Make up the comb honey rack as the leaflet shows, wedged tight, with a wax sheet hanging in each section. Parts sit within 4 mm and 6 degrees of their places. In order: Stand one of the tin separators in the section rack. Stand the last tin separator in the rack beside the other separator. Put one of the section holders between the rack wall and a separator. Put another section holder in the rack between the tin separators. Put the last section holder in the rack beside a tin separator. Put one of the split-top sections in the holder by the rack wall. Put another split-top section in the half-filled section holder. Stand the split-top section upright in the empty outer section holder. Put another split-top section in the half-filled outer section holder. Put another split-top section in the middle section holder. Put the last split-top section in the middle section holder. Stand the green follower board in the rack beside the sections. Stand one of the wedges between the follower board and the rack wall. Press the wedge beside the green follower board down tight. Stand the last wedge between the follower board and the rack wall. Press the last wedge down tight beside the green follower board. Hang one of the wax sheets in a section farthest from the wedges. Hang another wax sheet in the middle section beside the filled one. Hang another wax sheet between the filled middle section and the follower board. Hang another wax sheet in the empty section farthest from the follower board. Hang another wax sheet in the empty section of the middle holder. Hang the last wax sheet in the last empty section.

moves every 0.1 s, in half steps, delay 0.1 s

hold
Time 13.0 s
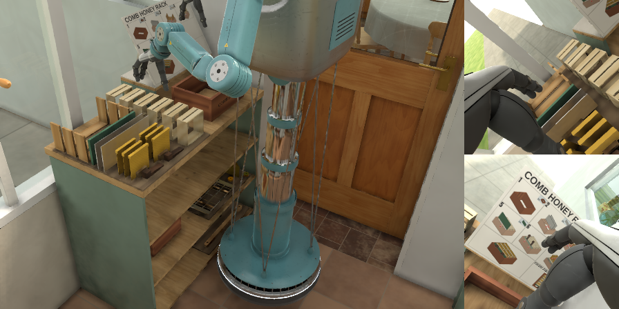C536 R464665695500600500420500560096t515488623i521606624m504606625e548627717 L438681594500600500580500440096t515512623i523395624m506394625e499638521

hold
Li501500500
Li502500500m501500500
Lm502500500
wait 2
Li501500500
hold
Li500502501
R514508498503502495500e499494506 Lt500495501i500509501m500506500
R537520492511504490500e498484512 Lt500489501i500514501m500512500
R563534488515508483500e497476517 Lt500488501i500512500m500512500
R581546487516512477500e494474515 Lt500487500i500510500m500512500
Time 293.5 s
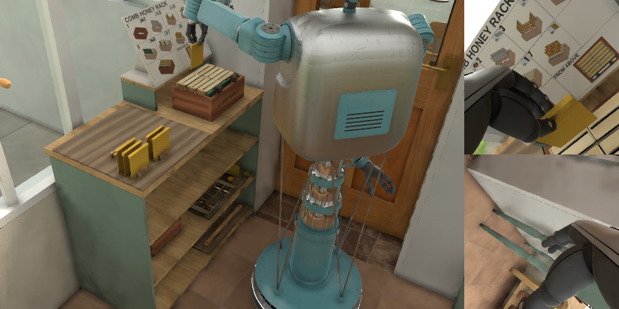C536 R657806609526552419585527544096t515488623i521606624m504606625e649706635 L468693711495600494586501448006t515464624i524443625m506443625e475629628

L524536569
L515536544
L503524520
hold
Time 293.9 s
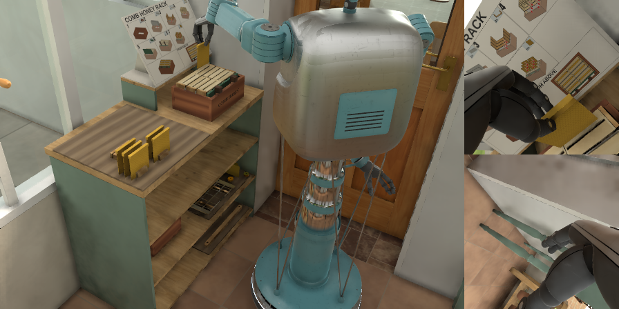C536 R657806609526552419585527544096t515488623i521606624m504606625e649706635 L473699724494600492586501448006t515464624i524443625m506443625e492637641

hold
hold
L501504496502502500500
L502508489502504500500
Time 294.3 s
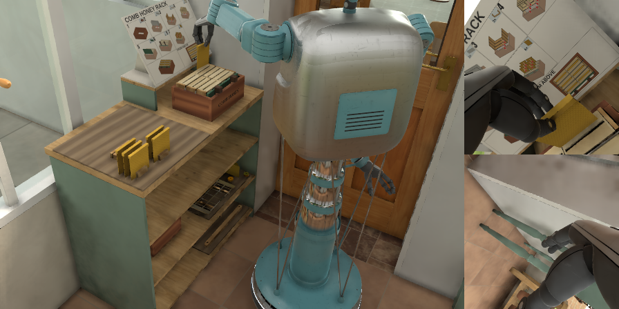C536 R657806609526552419585527544096t515488623i521606624m504606625e649706635 L473700724494600493586502448006t515464624i524443625m506443625e493638642

L502508489
L501506496
L500506500
L500508502
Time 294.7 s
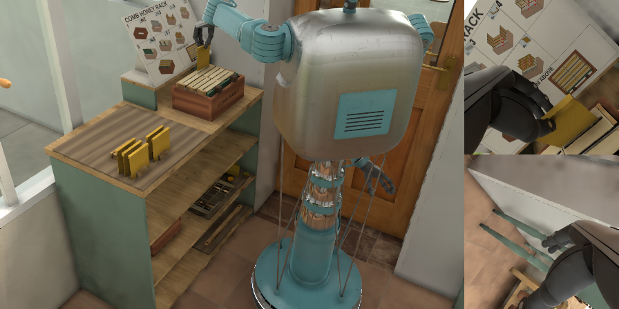C536 R657806609526552419585527544096t515488623i521606624m504606625e649706635 L473702722494600494585502447006t515464624i524443625m506443625e490637640

L500508502
L500506502
L503506504
L503508504
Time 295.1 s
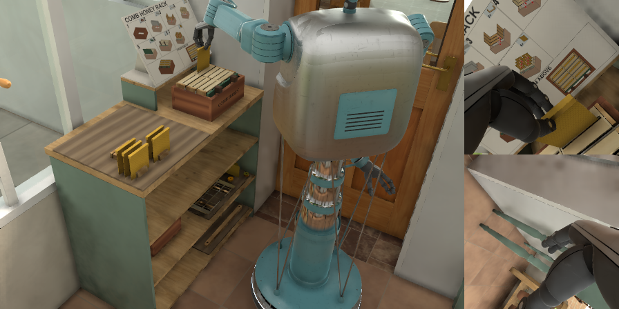C536 R657806609526552419585527544096t515488623i521606624m504606625e649706635 L473703723494600494585502447006t515464624i524443625m506443625e491639641

hold
hold
hold
L502510498502500500500
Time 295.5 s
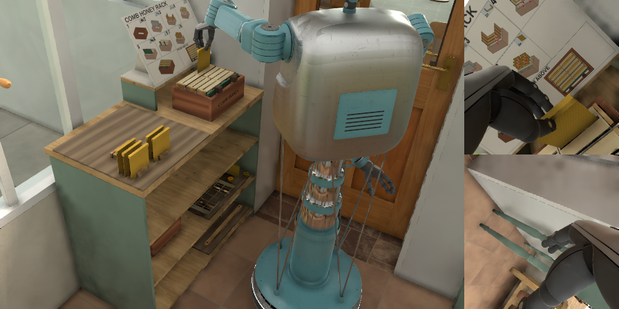C536 R657806609526552419585527544096t515488623i521606624m504606625e649706635 L474704723494600494585502447006t515464624i524443625m506443625e492639641

L501524496504502499500
L499538492508502497500
L496546490509500494500
L497552492508500497500
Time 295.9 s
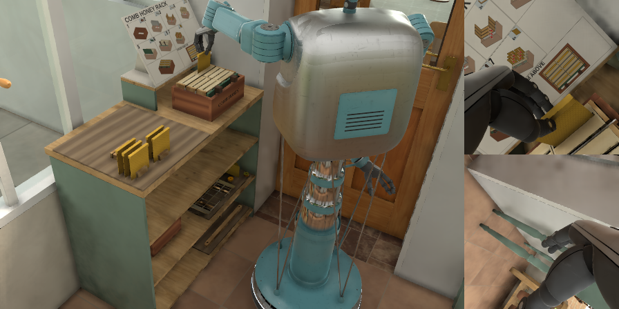C536 R657806609526552419585527544096t515488623i521606624m504606625e649706635 L474710722496600498584503446006t515464624i524443625m506443625e489641640

L497554494506500499500
L501552496
L502546498
L500536500
